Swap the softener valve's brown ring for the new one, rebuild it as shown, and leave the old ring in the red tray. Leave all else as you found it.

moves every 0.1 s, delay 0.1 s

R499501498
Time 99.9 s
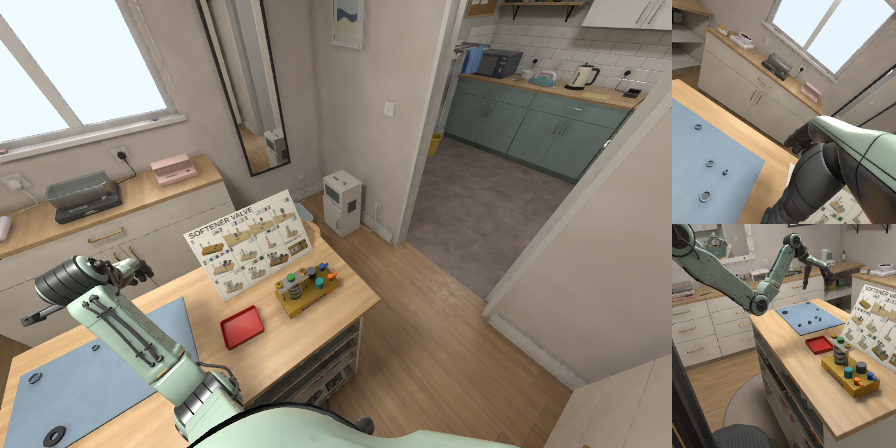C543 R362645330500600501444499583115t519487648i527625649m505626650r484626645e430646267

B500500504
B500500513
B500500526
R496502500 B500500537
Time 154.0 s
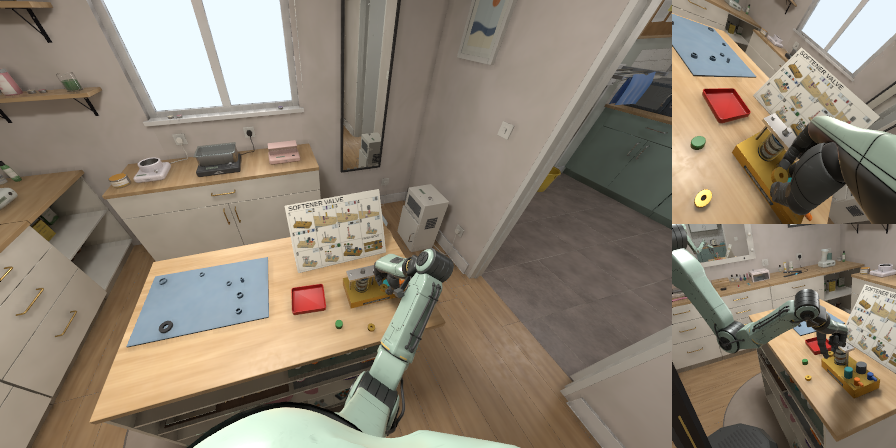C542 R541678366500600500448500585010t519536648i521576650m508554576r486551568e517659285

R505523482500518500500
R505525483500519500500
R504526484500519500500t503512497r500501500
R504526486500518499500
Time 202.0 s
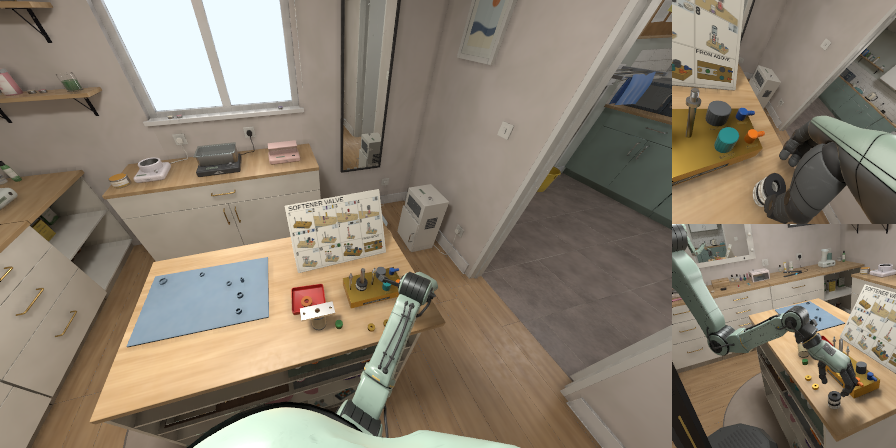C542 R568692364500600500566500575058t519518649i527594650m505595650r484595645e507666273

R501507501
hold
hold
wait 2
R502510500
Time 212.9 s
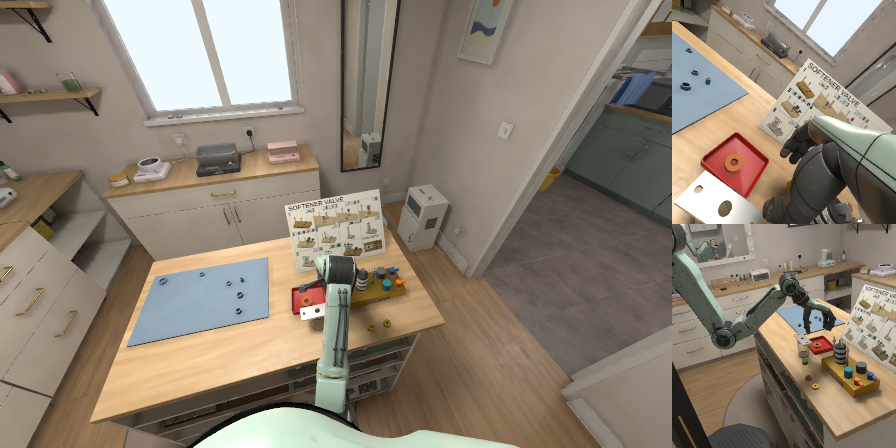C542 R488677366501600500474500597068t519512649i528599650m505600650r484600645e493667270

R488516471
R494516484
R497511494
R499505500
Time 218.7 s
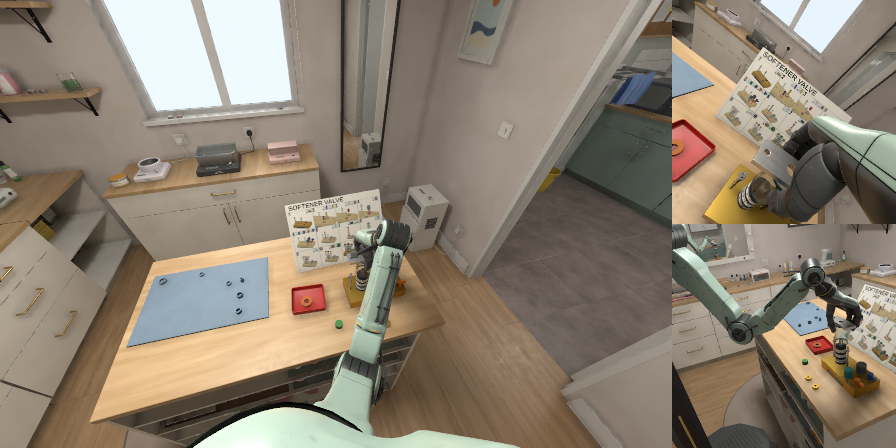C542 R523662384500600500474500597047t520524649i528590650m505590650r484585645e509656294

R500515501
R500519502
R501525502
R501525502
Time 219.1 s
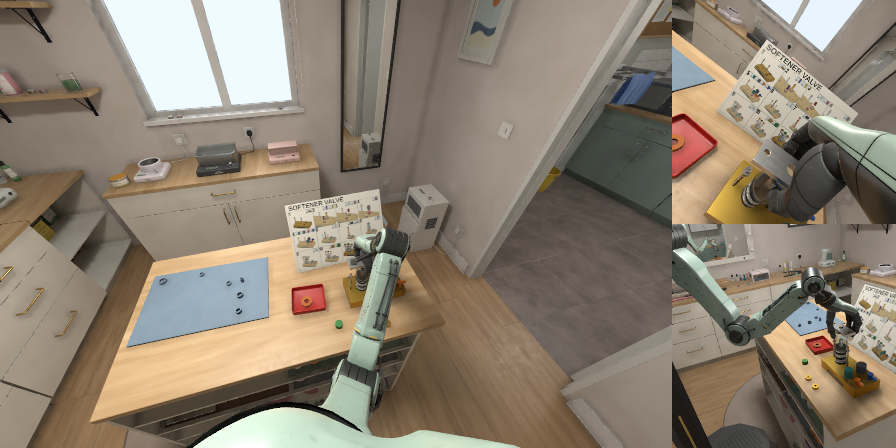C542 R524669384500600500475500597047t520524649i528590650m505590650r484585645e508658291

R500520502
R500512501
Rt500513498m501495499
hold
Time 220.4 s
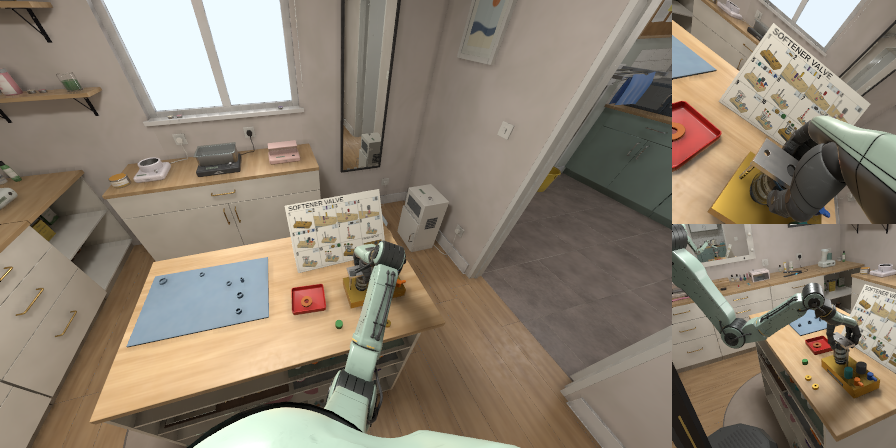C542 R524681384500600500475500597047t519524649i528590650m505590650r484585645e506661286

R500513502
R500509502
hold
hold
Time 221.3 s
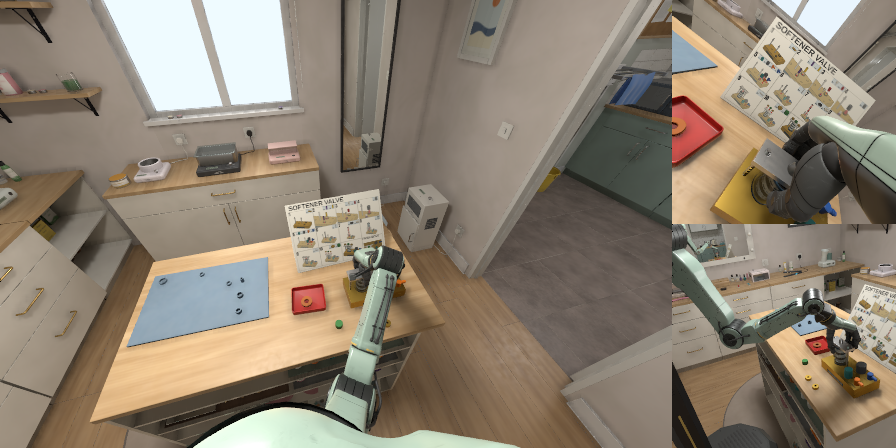C542 R524685384500600500475500597050t519522649i528591650m505591650r484585645e505662285

R500474502t500499500i500501500m500501500r500502500
R500465501t500497500i500503500m500503500r500504500
R499466501t500493500i500506500m500506500r500508500
R499479502t501491500i500509500m500509500r500513500
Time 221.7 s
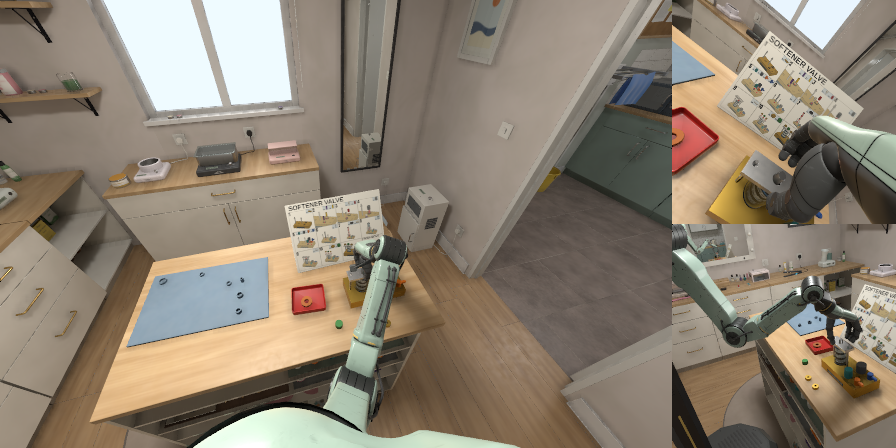C542 R524673384500600501475499597054t519520649i528593650m505594650r484589646e507660288

R500495502t501491500m500508500r500512500
Ri499504500m500504500
Rt500498500
hold
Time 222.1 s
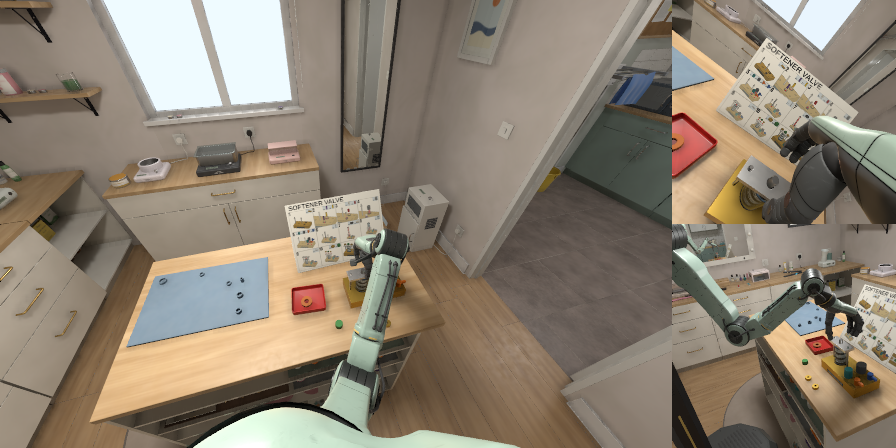C542 R524669384500600500475500597072t519510649i527601650m505602650r484602646e508658291

Rt500497500i499504500m500494498r500499500
Rt500490501i497512501m500474488r500481495
Rt500483500i495518500m501459467r501455474
Rt500481499i494517498m502462450r502453451
Rt500487498i497510497m500481460r503471449
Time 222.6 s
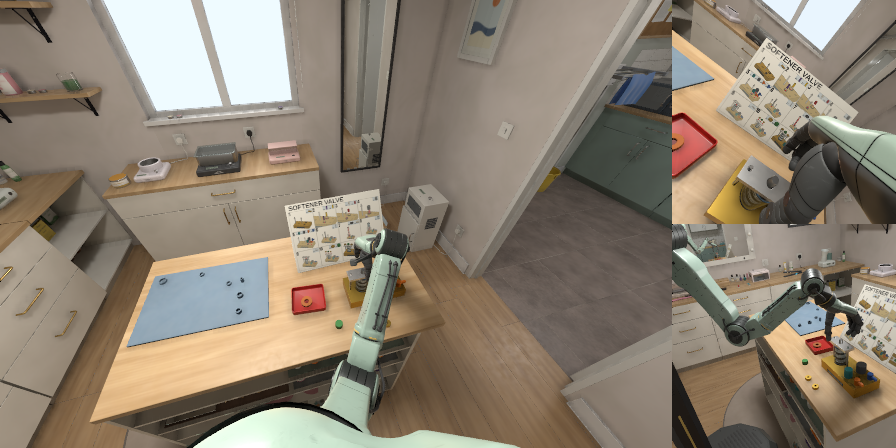C542 R524669384500600500475500597075t519500650i524615651m507573634r483577637e508658291

Ri497505498m501493481r502491467
Rm501498492r501498487
Rm501499494r500500493
R500500501499501500500t500502501i499497501
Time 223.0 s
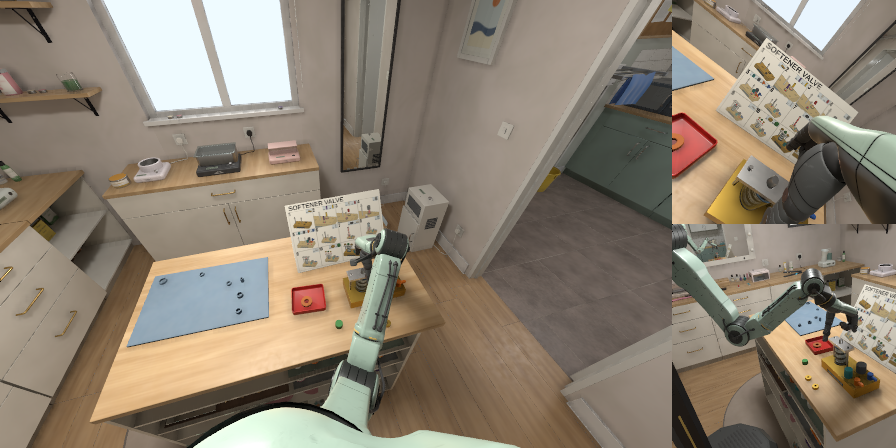C542 R524669384500600500475500597081t519487648i520623649m507553594r487548584e508658291

R500492500499502500500t500505501i499493501
R501485496500503500500t500508501i500491501r500500499
R503488483500506500500t500510501i500491500
R506498469500508500500t500509500i500497498
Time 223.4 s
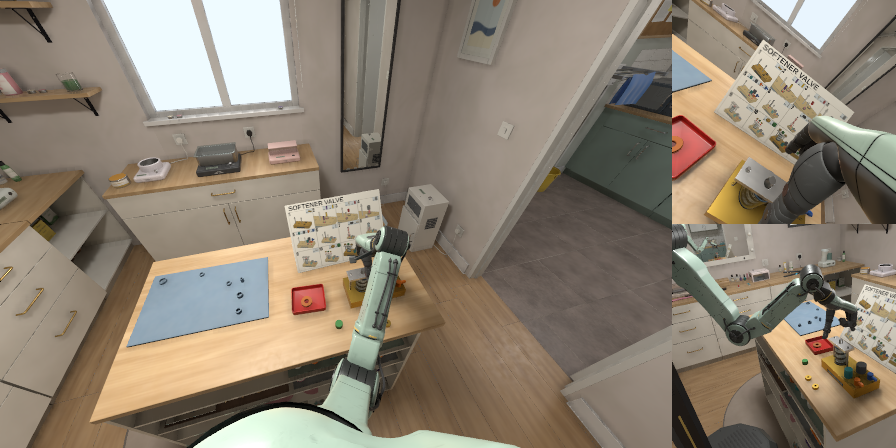C542 R524665383500600500478500598072t519491648i519613652m508553589r486548580e508658292

R508512461500510501500t500506500
R508525460499511501500t500504498i500497499
R508533463499511500500t500503499i500493500
R507538466499511500500t500507500i500490500
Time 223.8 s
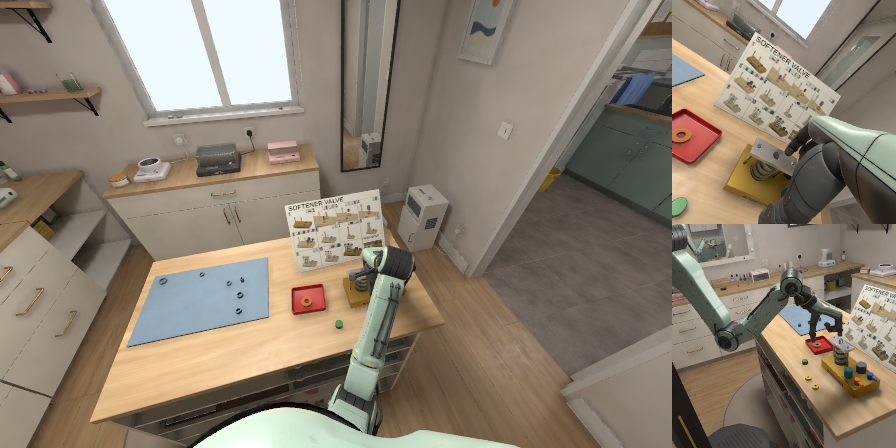C542 R528669367500600501492499600060t519502649i519608650m508553589r486548580e505664278

R506542470499510500500t500509500i500490500
R505544473499510500500t500510500i500490500
R504546478499511499500t500510500i500490500
R503546484500511499500t500510500i500495500
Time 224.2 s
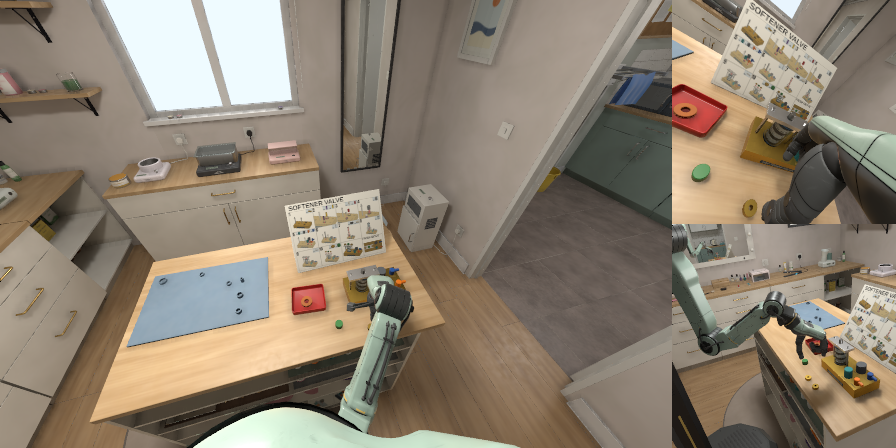C542 R531686353499600500508500600044t519511649i519595650m508553589r486548580e497670258

R501538492500508500500t500510500i500495500
R500527497500505500500t500499500i500498500
R500515500t500503499i500492499m500500499r500500498
R500506501500501499500t500501500i500498500m500500501r500500499
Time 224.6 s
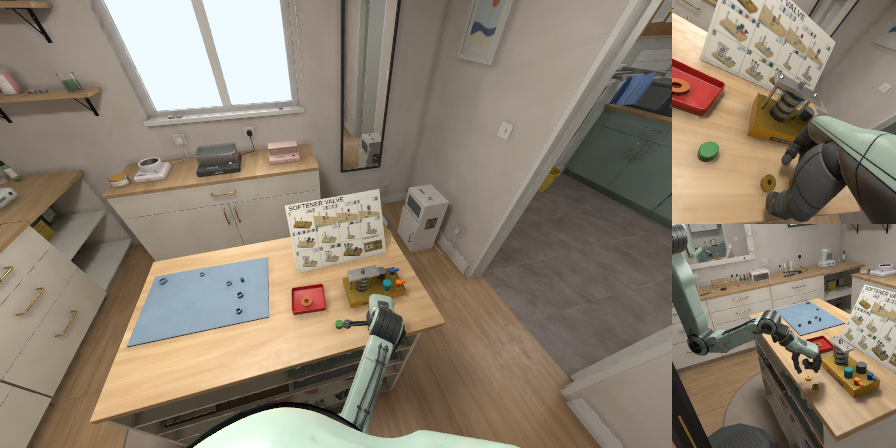C542 R532701348499600500521500598030t519521649i520589650m508552589r486548580e492671247

Rt500505500m500500501
Rt500502500i500499500r500500501
Rt501507499i501492499m500500498r500500499
Rt500501500i500499500m499500500r500500501
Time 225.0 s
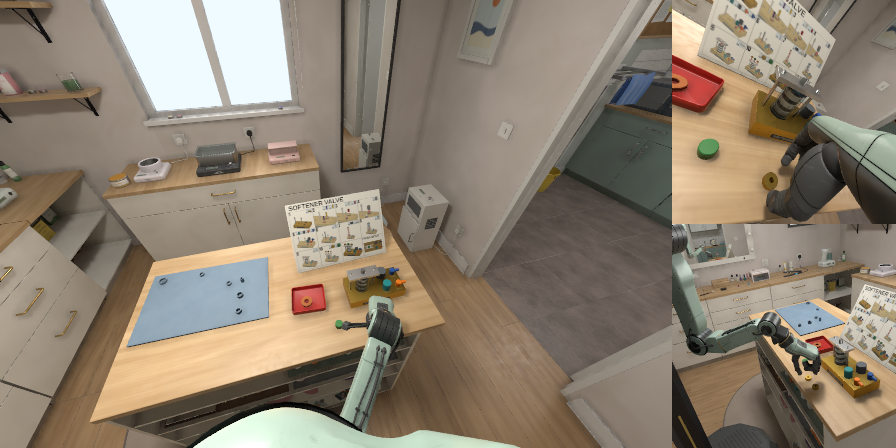C542 R532702347500600500522500598026t519524649i520586650m508552590r486548579e492671246

Ri500503500
Rt499499500i499505500m500500501
R499503501i499502500
R499510502
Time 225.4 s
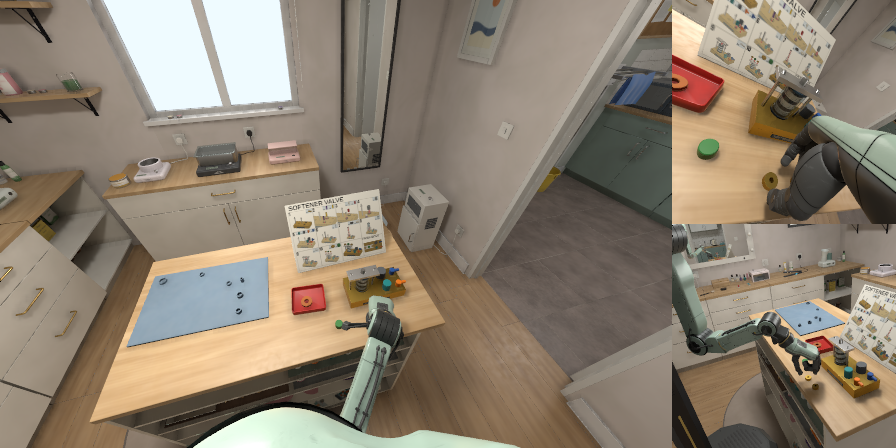C542 R532702347500600500522500598024t520526649i520586650m507552589r486548580e492671246

R498517502
R498518502
R499515501
R499510501
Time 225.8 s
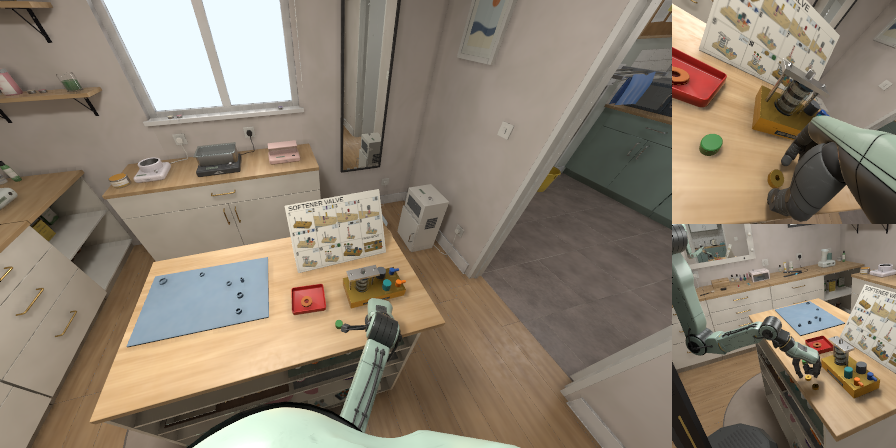C542 R531707348500600500522500598024t519526648i520586650m508552589r486548580e491671245

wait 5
R499502501
hold
hold
R500502501t500501500i500499500
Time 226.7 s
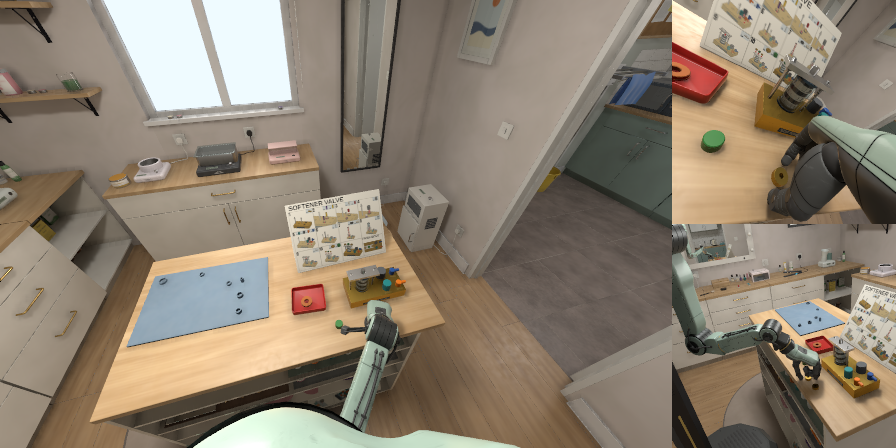C542 R531710348500600500522500598024t519526648i520586650m508552589r486548580e491671245

Rt500505500i500495500
Rt500508500i501492500
Rt500510500i501490500
Rt500501500i500498500
Rt501504499i501495499m500500498r500500498
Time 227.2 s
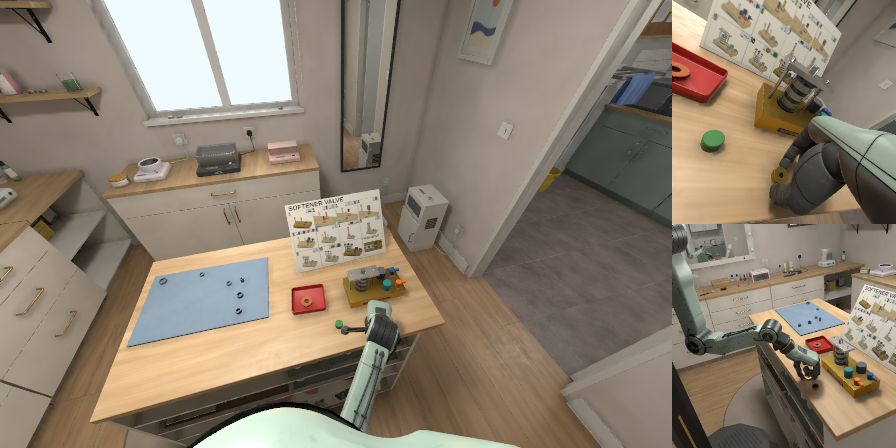C542 R531710348500600500522500598012t519534648i520579650m508552589r486548580e491671245

Rt501509497i501490497m500500496r500500496
Rt501513497i502487497
R499502501m500500496r500500496
Rt501509498i501491498m500500496r500500497
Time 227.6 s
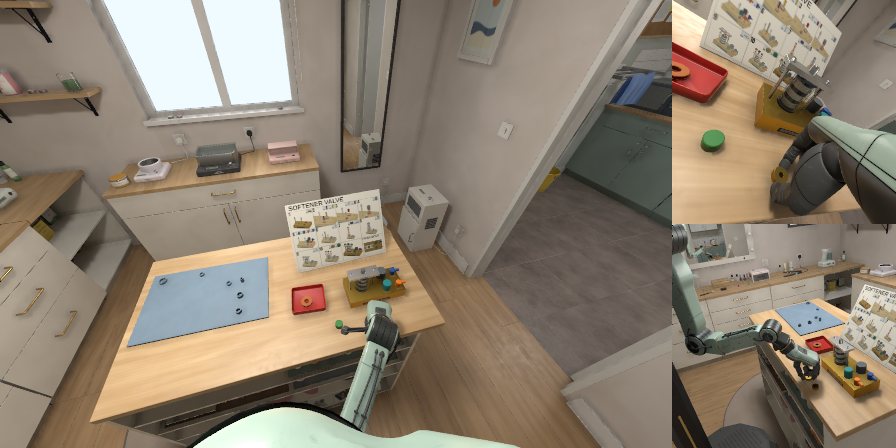C542 R531710348500600500522500598009t519536648i521576650m508552586r486548576e491671245

R499501501m500500496r500500497
R499495501499498500500m500500496r500501497
R499488502499494500500m500500496r500501497
R499480505500489500500t501510498i501490497m500500496r500501497
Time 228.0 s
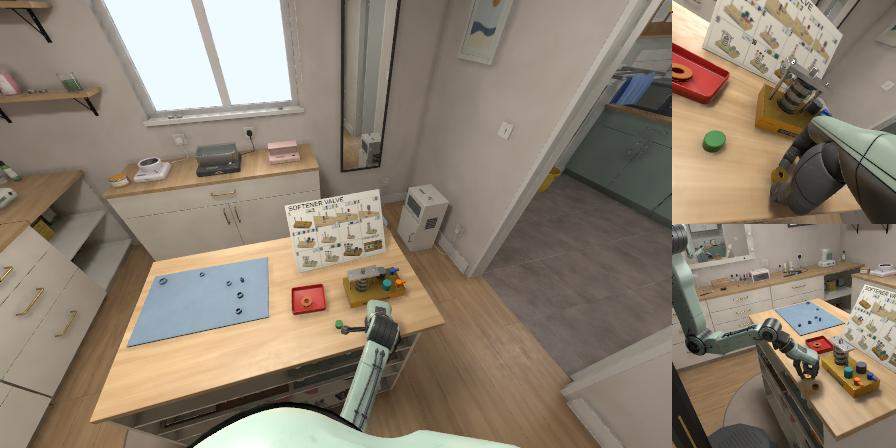C542 R531707347500600500519500598010t519536648i521577650m508552580r486549572e491671245

R498476506500485501500
R496473509500483501500t502512497i502488497m500501498r500501498
R495474511499483500500t502513497i502488497r500501498
R494475514499483500500m500501499r500501498
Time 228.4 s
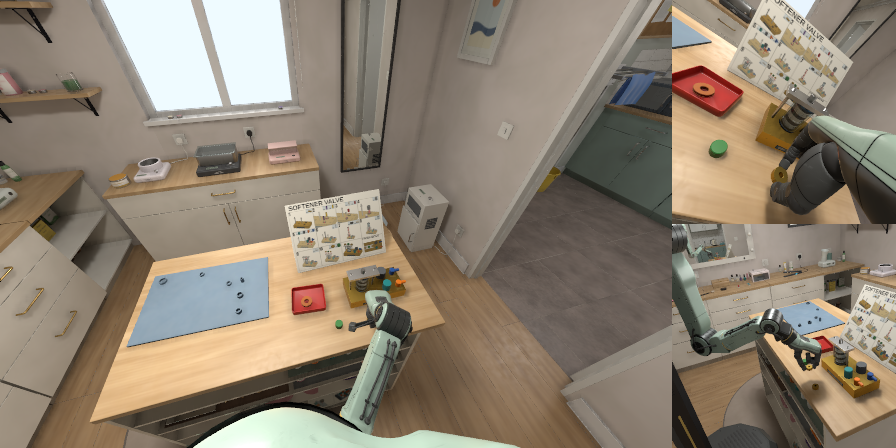C542 R530696350500600500496500600010t519536648i521576650m508553577r486550569e494670251

R493476516500483501500r500502499
R492477517500483501500
R491478518499482500500
R490479519499482500500
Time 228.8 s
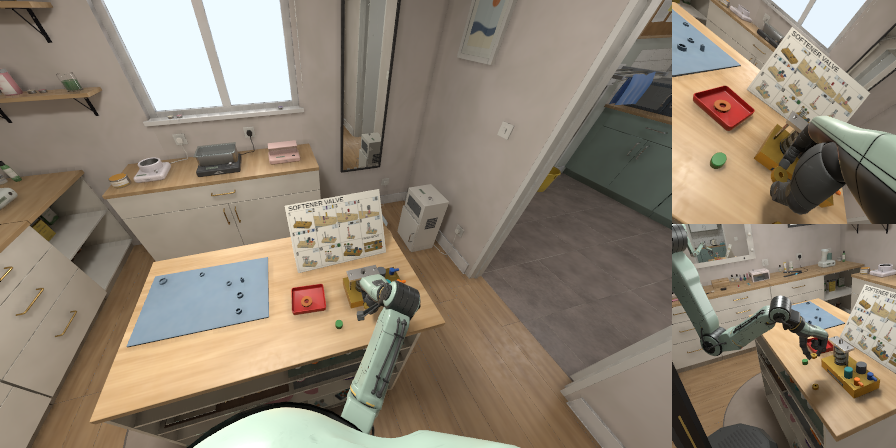C542 R526685356500600500470500595010t519536648i521577650m508554576r486552567e501669263

R491480520500483501500
R490481521500483501500
R489482522499483501500
R489484523499483501500
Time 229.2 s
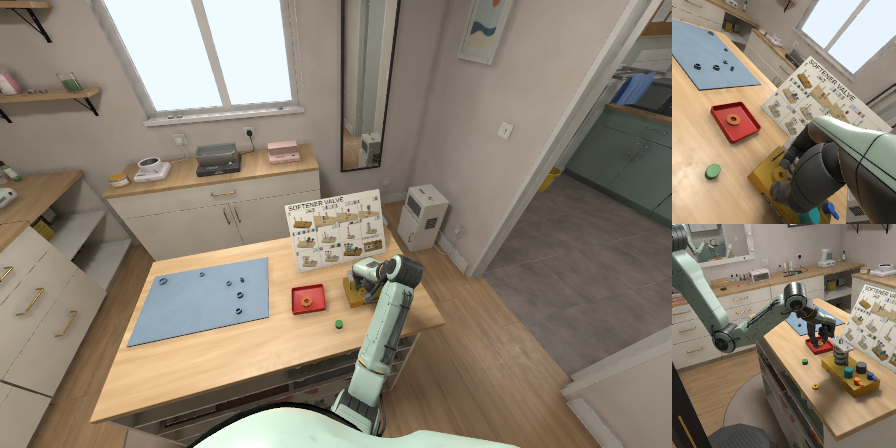C542 R522676364501600500446500584010t519536648i521577650m508554576r486552568e507664277

R489485524500483501500
R488487525500483500500
R488489525500483500500
R488495523500485501500
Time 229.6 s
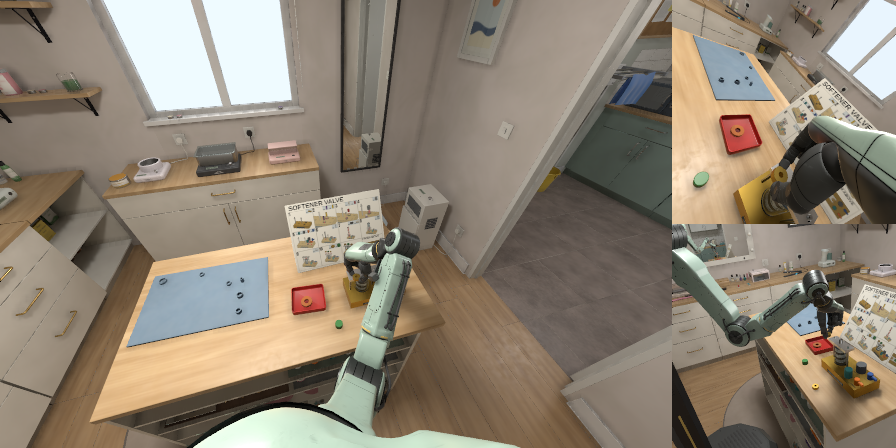C542 R517669374501600499425501566010t519536648i521577650m508554576r486552568e511657292

R490500520500487501500
R493506514501491500500
R497509508501494500500
R499507504500497501500
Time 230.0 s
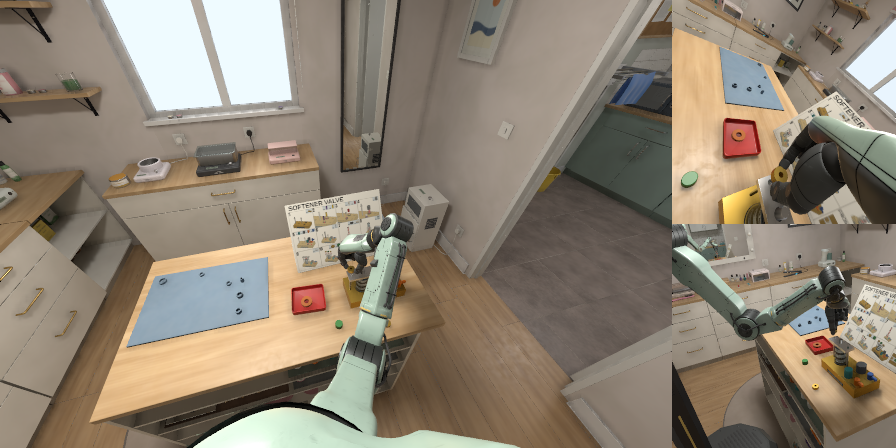C542 R513669381500600500415501552010t519536648i521577650m508554576r486552568e512651301

R500503502500499501500
hold
hold
R499501502
hold
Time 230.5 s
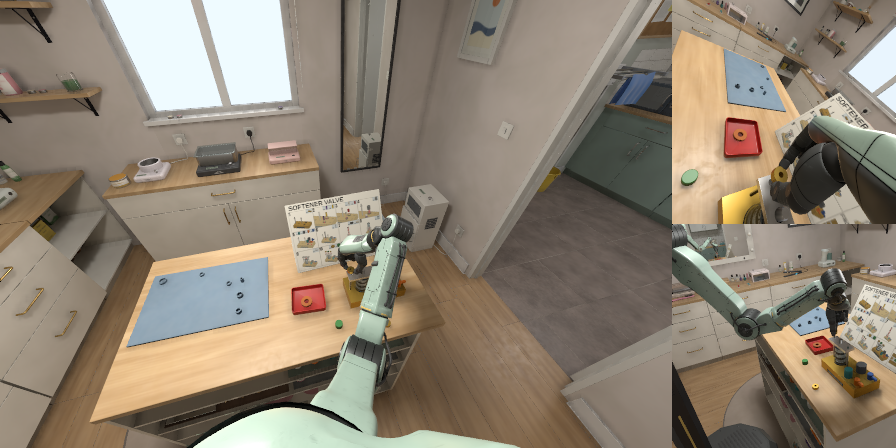C542 R513670381500600500413500550010t519536648i521577650m508554576r486552568e512651302

hold
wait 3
R501502503
hold
R500501502
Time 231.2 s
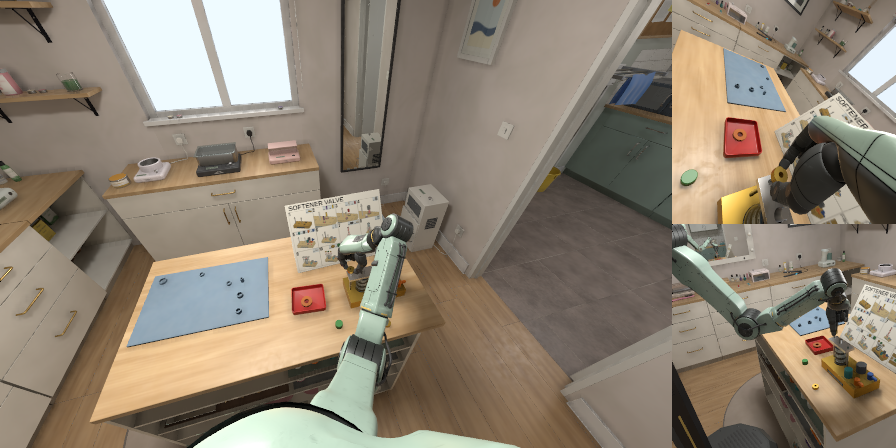C542 R513670382500600500414500550010t519536648i521577650m508554576r486552568e512651302

hold
hold
R501507502
R502512501
R501512501
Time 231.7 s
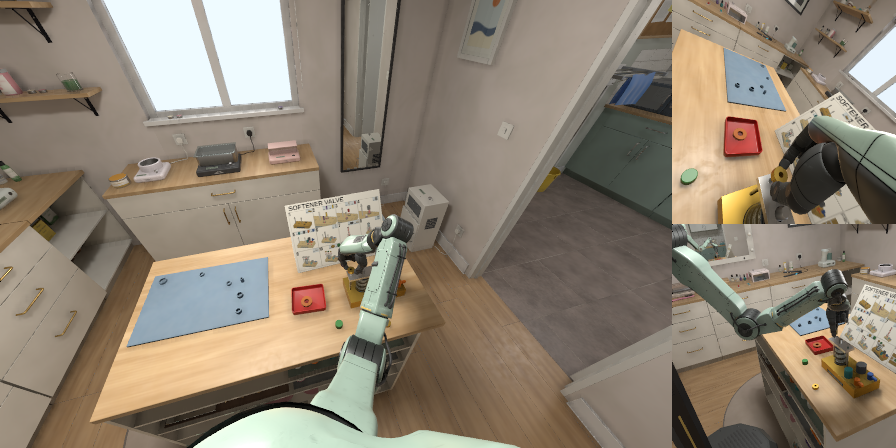C542 R513672382500600500413500550010t519536648i521577650m508554576r486552568e512651302

R500509502500503500500
R500505502500519499500
R500503501500536499500
R500503500500543500500
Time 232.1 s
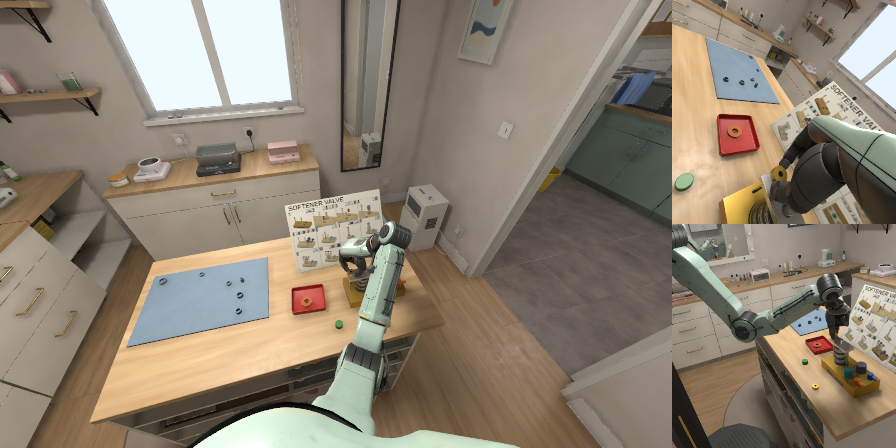C542 R513674381500600499425501566009t520537648i521577650m508554576r486552568e511653298

R500502500500544500500
R499503501500543499500
R499503501500542499500
R500501501501534499500
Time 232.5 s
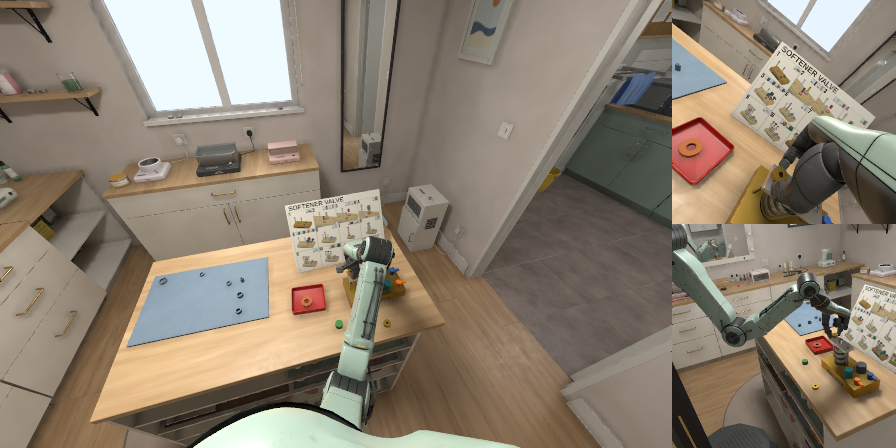C542 R513674381500600499481501598009t519537648i521577650m508554576r486552568e503661287

R500499501501517499500
R500498502
hold
R500499502500500500500
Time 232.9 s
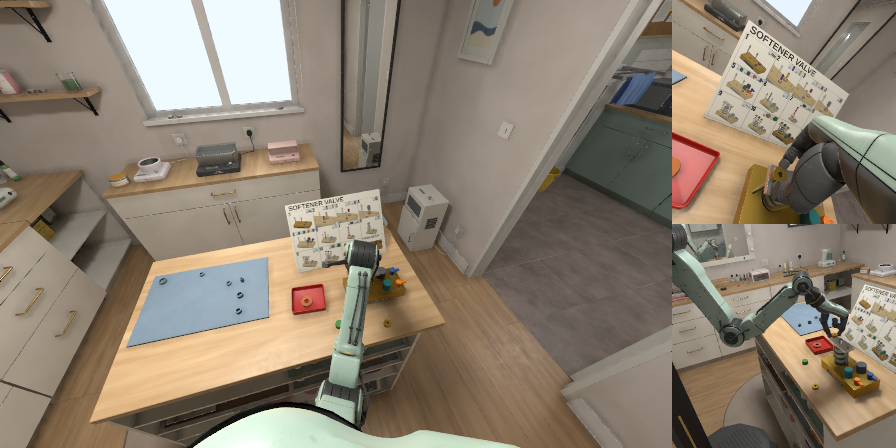C542 R513674381500600500503500600010t519536648i521577650m508554576r486552568e499663283

hold
hold
R499501504t502507498i501493498
R499502505t500501500i500499500
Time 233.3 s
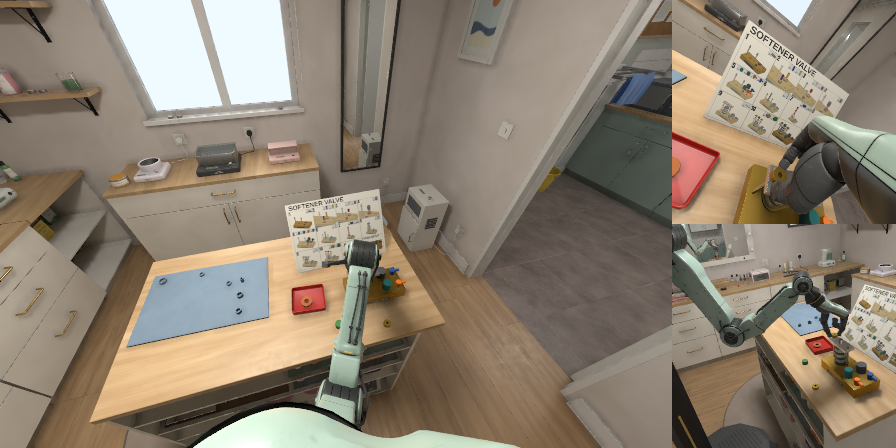C542 R513674381500600500503500600010t519536648i521576650m508554576r486552568e499663283

R499502505t500501500i500501500
R499502504500498500500t501501499i500502500
R498502503500484500500t501501499i500502500
R498503503500471500500i500503500
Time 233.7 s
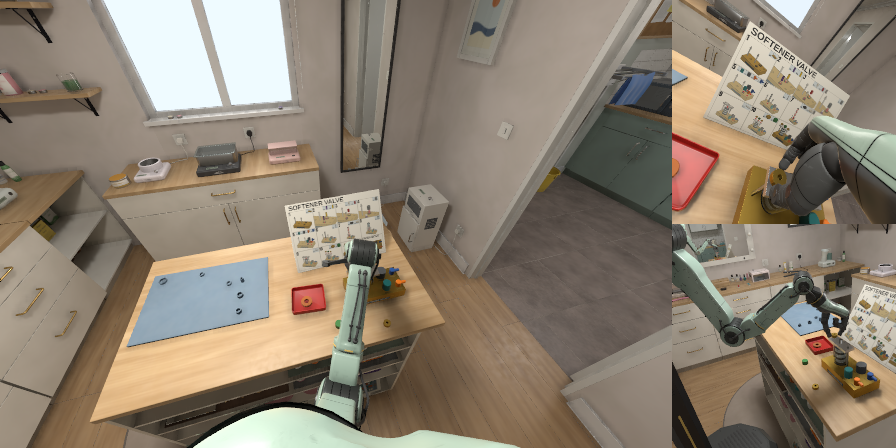C542 R513674382500600500499500600014t519532649i521577650m508554576r486552568e499663284

R498503508500478501500t500499500i499505500
R498502512t500495500i499508500m500499506r500498505
R498503510t500494499i499508500m500498509r500497508
Rm500498509r500497508
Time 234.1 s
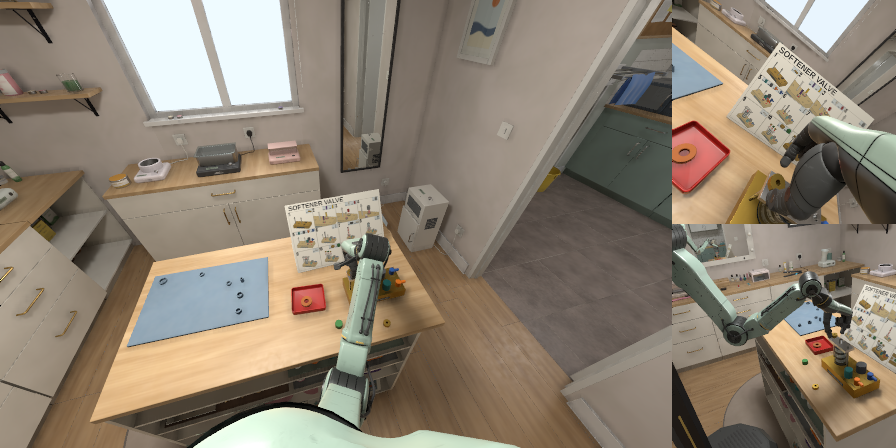C541 R512674385500600500474500597027t520522649i520585650m508553580r486551571e502660289

Rt499501499m500500507r500499506
Rr500499504
R500502502t499504500m500501503
Rt499505500
